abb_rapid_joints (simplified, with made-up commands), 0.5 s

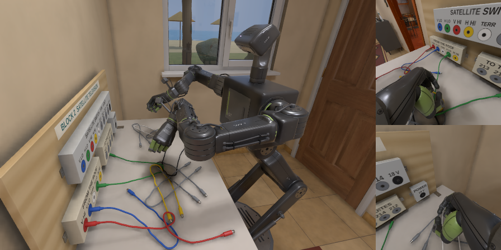R joints 110 85 -113 144 -143 84 -36, 423 -333 161, 59 27 -77, 41 -91 -1, 0, tips 18 36 106, 19 58 108, 6 43 75, -10 40 66, -21 39 59. L joints 86 3 -92 105 46 -115 163, 465 -44 113, 43 -26 -86, -51 -86 0, 1, tips 18 -35 106, 18 -59 108, 6 -44 75, -10 -40 66, -21 -39 59. Torso joints 372. Base. Camera 551 642 574, -30 -84 -45, -95 32 3
T_ROB_R: MoveAbsJ [110.2,84.5,-112.8,144.1,-143.2,83.8,-36.1], v10, fine, tool0;
T_ROB_R: g_MoveTo 0.1;
T_ROB_R: Set_thumb [17.6,35.8,106.5];
T_ROB_R: Set_index [18.7,58.3,107.8];
T_ROB_R: Set_middle [6.3,43.4,74.7];
T_ROB_R: Set_ring [-10.0,40.1,66.3];
T_ROB_R: Set_little [-20.9,38.8,59.3];
T_ROB_L: MoveAbsJ [85.5,2.9,-92.4,104.8,45.9,-115.1,163.5], v10, fine, tool0;
T_ROB_L: g_MoveTo 0.7;
T_ROB_L: Set_thumb [17.6,-35.4,106.2];
T_ROB_L: Set_index [18.4,-58.6,108.1];
T_ROB_L: Set_middle [6.4,-43.6,74.5];
T_ROB_L: Set_ring [-9.8,-40.0,65.8];
T_ROB_L: Set_little [-21.4,-38.7,59.2];
Set_torso [371.9];
Set_base [0.0,0.0,0.0];

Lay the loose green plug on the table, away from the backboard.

T_ROB_R: MoveAbsJ [110.1,84.3,-112.8,144.0,-143.2,83.8,-36.1], v150, fine, tool0;
T_ROB_R: g_MoveTo 0.0;
T_ROB_R: Set_thumb [17.5,35.6,106.6];
T_ROB_R: Set_index [18.6,58.5,107.9];
T_ROB_R: Set_middle [6.4,43.5,74.5];
T_ROB_R: Set_ring [-10.1,40.5,65.7];
T_ROB_R: Set_little [-20.5,38.8,59.0];
T_ROB_L: MoveAbsJ [85.5,3.0,-92.4,104.8,45.9,-115.0,163.4], v150, fine, tool0;
T_ROB_L: g_MoveTo 1.2;
T_ROB_L: Set_thumb [17.2,-34.9,106.7];
T_ROB_L: Set_index [18.3,-58.7,108.1];
T_ROB_L: Set_middle [6.3,-43.6,74.8];
T_ROB_L: Set_ring [-9.8,-40.0,65.6];
T_ROB_L: Set_little [-21.0,-38.8,58.6];
Set_base [0.9,2.9,-7.7];
